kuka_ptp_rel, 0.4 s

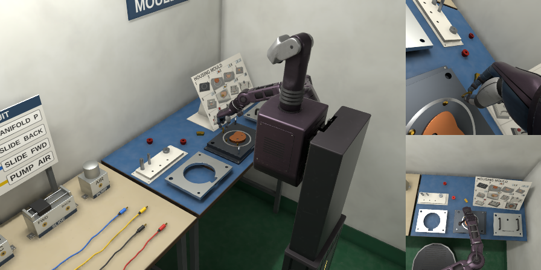R joints 53 68 -78 82 86 -29 -11, 511 -358 93, 0 0 -100, 93 36 0, 0, tips 13 29 104, 13 47 106, 5 37 60, -8 34 53, -18 33 48. Torso joints 773. Base. Camera -301 880 1070, 50 -66 -57, -80 -60 0

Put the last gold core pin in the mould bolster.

PTP_REL {A1 -8.70, A2 -1.31, A3 10.69, A4 -18.64, A5 27.84, A6 -9.27, A7 -41.81}
